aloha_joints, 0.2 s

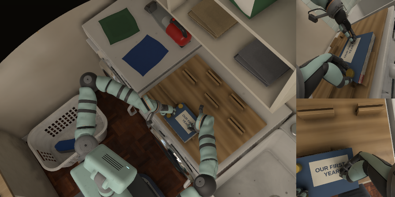R joints 115 30 -100 66 -75 82 -96, 554 63 912, -42 66 -63, 33 -54 -78, 0, tips 12 33 103, 18 41 105, 4 37 103. L joints 99 78 -86 123 83 -58 65, 512 182 912, 0 1 -100, -87 49 0, 15, tips 9 -24 103, 20 -53 105, 5 -50 105. Torso joints 170. Base. Camera 277 -300 2485, 12 37 -92, 79 -60 -13
[1.728, 1.367, -1.502, 2.152, 1.456, -1.015, 1.127, 0.19, 0.009, -0.024, 0.103, 0.020, -0.053, 0.105, 0.005, -0.050, 0.105, 2.004, 0.524, -1.750, 1.150, -1.311, 1.436, -1.677, 0.00, 0.012, 0.033, 0.103, 0.018, 0.041, 0.105, 0.004, 0.037, 0.103, 0.170, 0.000, 0.000, 0.000]

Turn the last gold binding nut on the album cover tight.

[1.718, 1.379, -1.492, 2.122, 1.551, -0.940, 0.896, 0.00, 0.010, -0.049, 0.093, 0.018, -0.037, 0.099, 0.004, -0.038, 0.098, 2.002, 0.528, -1.747, 1.159, -1.310, 1.428, -1.672, 0.00, 0.011, 0.036, 0.102, 0.018, 0.039, 0.105, 0.004, 0.040, 0.105, 0.170, 0.000, 0.000, 0.000]
